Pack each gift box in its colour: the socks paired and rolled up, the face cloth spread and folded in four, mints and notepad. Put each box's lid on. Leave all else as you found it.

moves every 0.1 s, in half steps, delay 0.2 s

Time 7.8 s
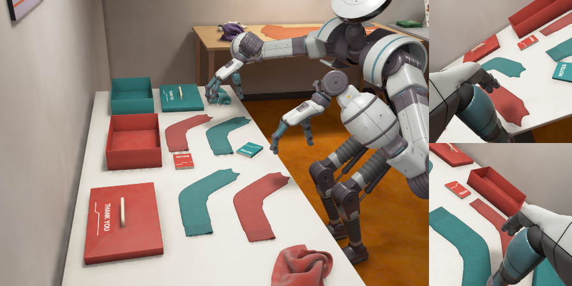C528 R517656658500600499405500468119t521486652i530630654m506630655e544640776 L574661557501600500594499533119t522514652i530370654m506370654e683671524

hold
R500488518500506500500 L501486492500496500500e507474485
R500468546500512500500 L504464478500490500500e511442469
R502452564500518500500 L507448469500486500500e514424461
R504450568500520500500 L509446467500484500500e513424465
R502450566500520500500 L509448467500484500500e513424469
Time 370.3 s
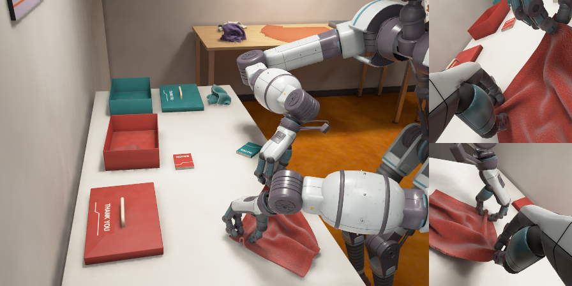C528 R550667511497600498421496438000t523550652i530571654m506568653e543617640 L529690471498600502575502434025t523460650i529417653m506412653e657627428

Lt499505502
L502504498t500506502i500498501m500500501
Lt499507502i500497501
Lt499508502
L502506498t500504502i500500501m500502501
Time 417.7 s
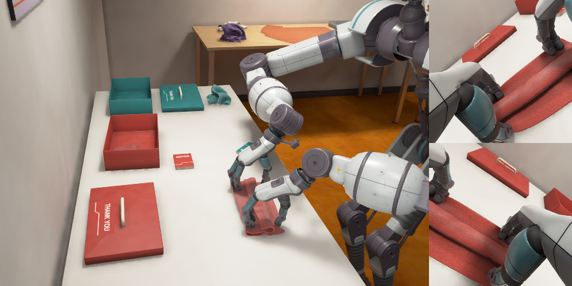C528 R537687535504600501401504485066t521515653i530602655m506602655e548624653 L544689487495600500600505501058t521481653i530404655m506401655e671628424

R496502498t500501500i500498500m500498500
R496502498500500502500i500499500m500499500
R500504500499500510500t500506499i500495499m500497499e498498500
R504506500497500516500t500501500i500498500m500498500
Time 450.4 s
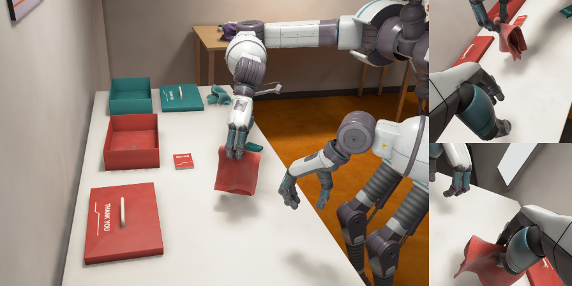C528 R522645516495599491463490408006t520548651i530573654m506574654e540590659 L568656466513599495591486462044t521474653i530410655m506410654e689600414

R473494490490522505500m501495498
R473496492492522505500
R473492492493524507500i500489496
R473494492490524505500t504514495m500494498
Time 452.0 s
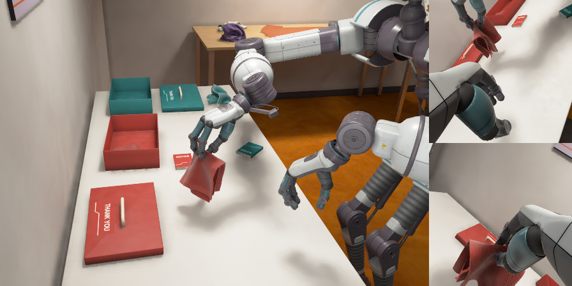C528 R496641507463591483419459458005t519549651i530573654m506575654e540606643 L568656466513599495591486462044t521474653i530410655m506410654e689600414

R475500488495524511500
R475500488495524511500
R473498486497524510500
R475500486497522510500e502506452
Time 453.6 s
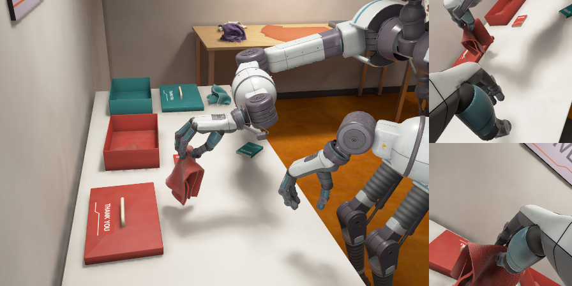C528 R485641503446584492417446488004t518549651i530572654m506575654e541611626 L568656466513599495591486462044t521474653i530410655m506410654e689600414

B499491500
B499488500
B499485500
B498483500
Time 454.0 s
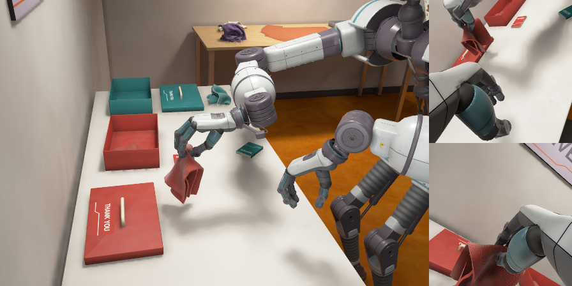C528 R484641506446584493417446488004t518549651i530572654m506575654e540611628 L567656469513599495591486462044t521474653i530410655m506410654e688600416

B498481500
B498478500
B498476500
B497474500
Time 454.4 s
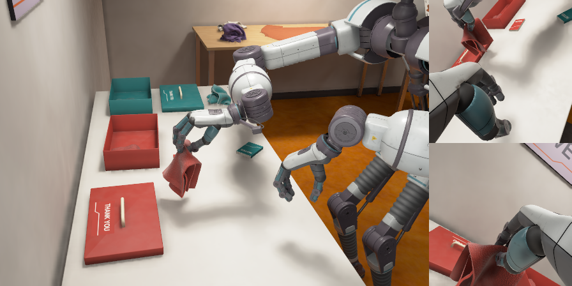C528 R482641513446584492417446488004t518549651i530572654m506575654e538611635 L565656476513599495591486462044t521474653i530410655m506410654e687600423

B497472500
B497470500
B497469501
B497467501
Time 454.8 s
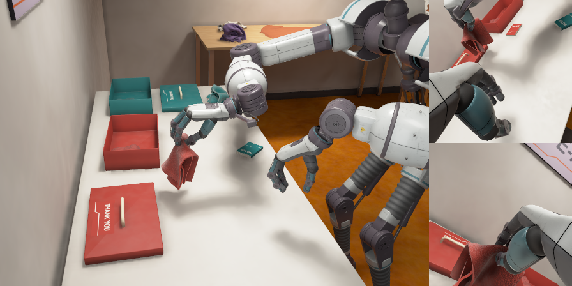C528 R479641525446584492417446488004t518549651i530572654m506575654e536611646 L563656488513599495591486462044t521474653i530410655m506410654e684600434

B497465500
B496464500
B496463500
B496462500
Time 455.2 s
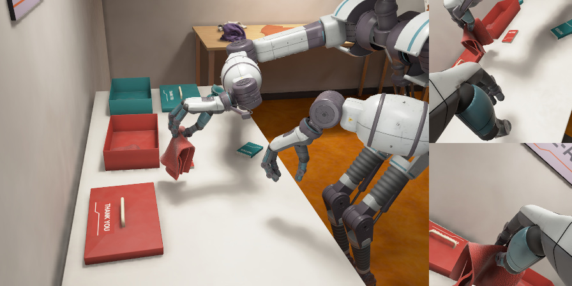C528 R476641539446584492417446488004t518549651i530572654m506575654e532611660 L559656502513599495591486462044t521474653i530410655m506410654e681600448

B496462500
B496461500
B496460500
B496460500
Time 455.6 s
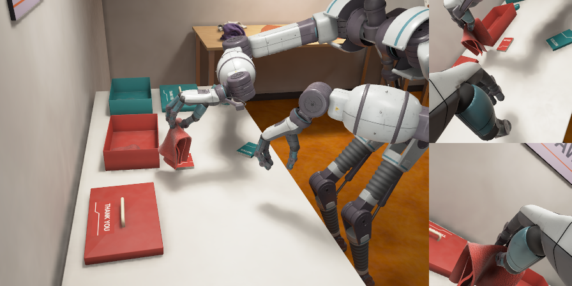C528 R472641555446584492417446488004t518549651i530572654m506575654e528611676 L555656518513599495591486462044t521474653i530410655m506410654e677600464

B496460500
B496460500
B496460501
B496461501
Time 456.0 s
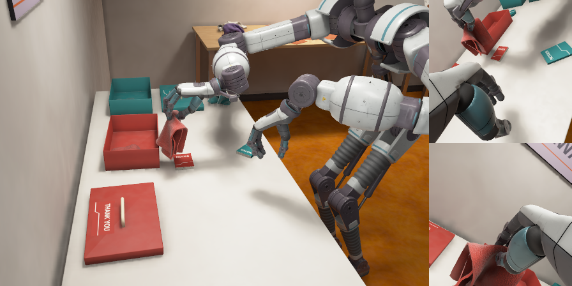C528 R468641572446584492417446488004t518549651i530572654m506575654e524611693 L551656535513599495591486462044t521474653i530410655m506410654e673600481

B497462500
B497463500
B496464500
B496465500
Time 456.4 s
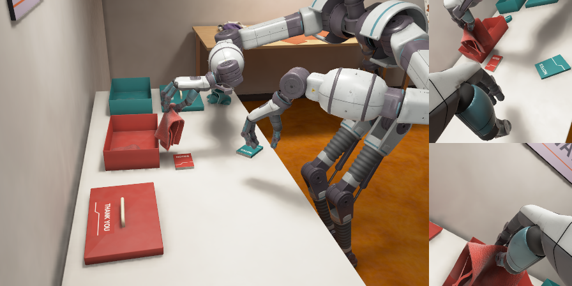C528 R464641588446584492417446488004t518549651i530572654m506575654e520611710 L547656552513599495592486462044t521474653i530410655m506410654e669600497

B497466500
B497468500
B497470500
B497471500
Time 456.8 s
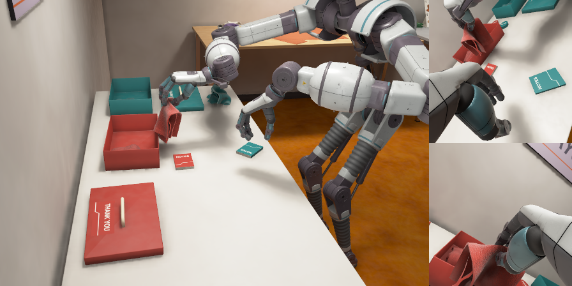C528 R460641603446584492417445488004t518549651i530572654m506575654e516611725 L544656566513599495592486462044t521474653i530410655m506410654e665600512

B497473500
B498475500
B498478500
B498480501
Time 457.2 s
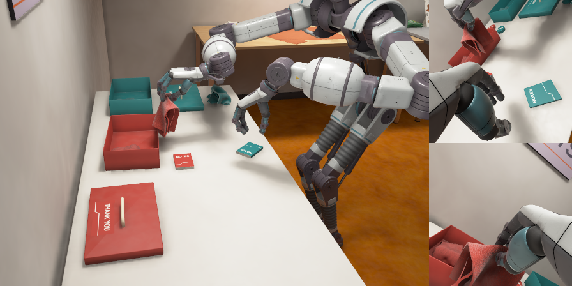C528 R457641615446584492417446488004t518549651i530572654m506575654e513611737 L540656578513599495592486462044t521474653i530410655m506410654e662600525

B498482500
B498485500
B499488500
B499490500
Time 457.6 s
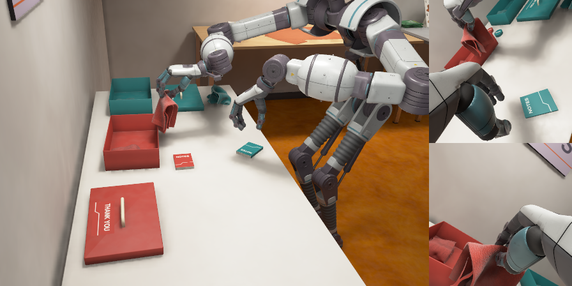C528 R455641623446584492417446488004t518549651i530572654m506575654e511611746 L538656586513599495592486462044t521474653i530410655m506410654e660600534

B499492500
B500495500
hold
R500500498
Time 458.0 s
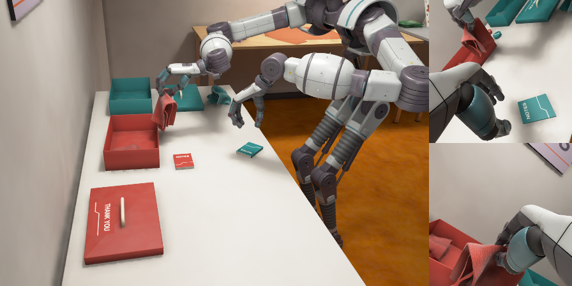C528 R454641627446584492417446488004t518549651i530572654m506575654e510611750 L537656590513599495592486462044t521474653i530410655m506410654e659600538

hold
hold
hold
hold
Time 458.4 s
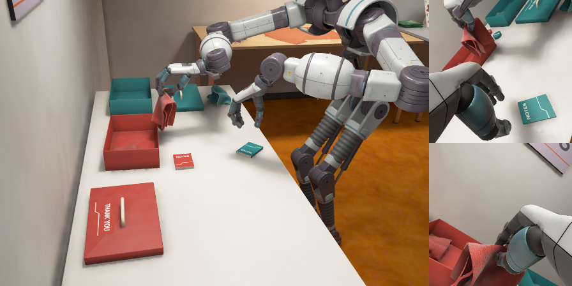C528 R454641627446584492417446488004t518549651i530572654m506575654e509611750 L537656590513599495592486462044t521474653i530410655m506410654e659600538

hold
hold
hold
R498508498501500494500
R493516495501500488500
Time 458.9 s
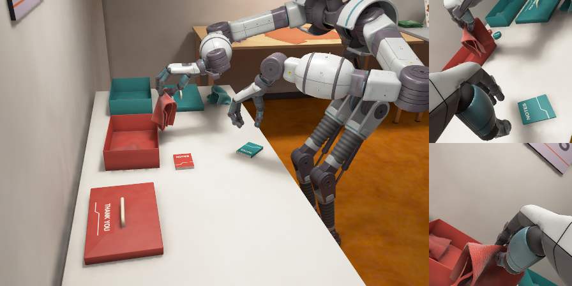C528 R454641627446584492417446488004t518549651i530572654m506575654e509611750 L537656590513599495592486462044t521474653i530410655m506410654e659600538

R491520495501500486500
R493522495503500486500
R493520493503500484500
R493518493501502484500i499490497
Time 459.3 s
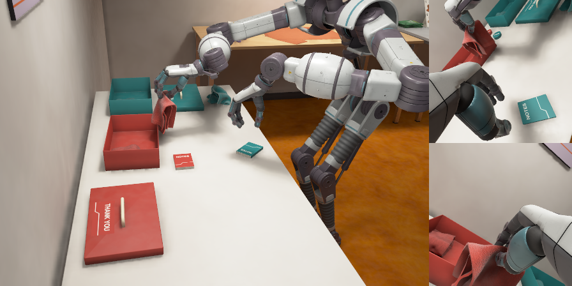C528 R453644626452588493413452488004t518549651i530572654m506575654e510612749 L537656590513599495592486462044t521474653i530410655m506410654e659600538

R493518495501502486500
R491520495503500486500e499496490
R482520496503500486500i499490497m500494498e499492488
R474520496503500486500t505515495
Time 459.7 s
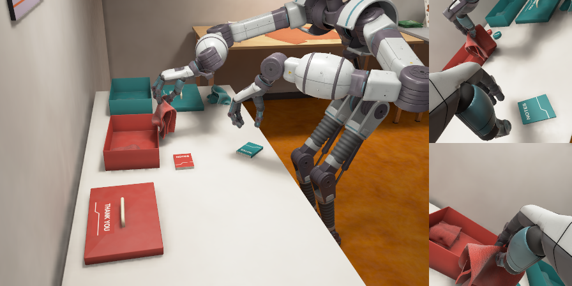C528 R452649625463593494408462487004t518548652i530571654m506575654e510613746 L537656590513599495592486462044t521474653i530410655m506410654e659600538

R472522497501500486500
R474522496501500488500
R472522497501500488500t505516495m501494498
R472522497503500486500
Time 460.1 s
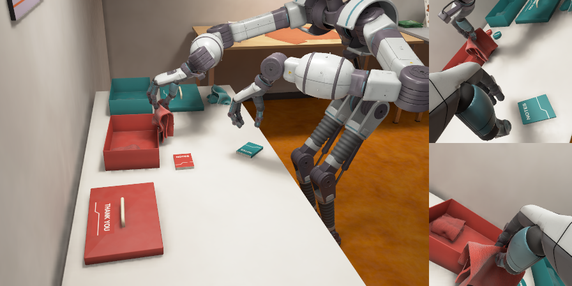C528 R448654624473596496405473487004t518548652i530570654m506574654e510612743 L537656590513599495592486462044t521474653i530410655m506410654e659600538

R472522497503500486500i500490497
R472520497501500488500t505517494i500490496
R472520497501500490500m500494498
R472520497501500490500e502494478
